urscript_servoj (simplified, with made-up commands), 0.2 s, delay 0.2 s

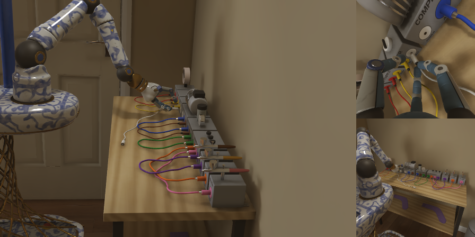R joints -51 51 -34 121 0 -36 -146, 622 182 51, 80 10 -60, -59 -6 -80, 22, tips 0 -32 146, 6 10 146, -8 10 146. Torso joints 532. Base. Camera 421 -1585 660, 13 93 -35, 99 -11 6
servoj([-0.8907, 0.8901, -0.5936, 2.1136, -0.0040, -0.6318, -2.5443])
rq_move(216)
set_thumb([0.000, -0.032, 0.146])
set_index([0.006, 0.010, 0.146])
set_middle([-0.008, 0.010, 0.146])
set_torso([0.532])
set_base([0.000, 0.000, 0.0000])

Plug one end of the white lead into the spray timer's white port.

servoj([-0.8899, 0.8976, -0.5922, 2.1054, -0.0010, -0.6292, -2.5429])
rq_move(222)
set_index([-0.003, 0.004, 0.141])
set_middle([0.005, 0.014, 0.140])
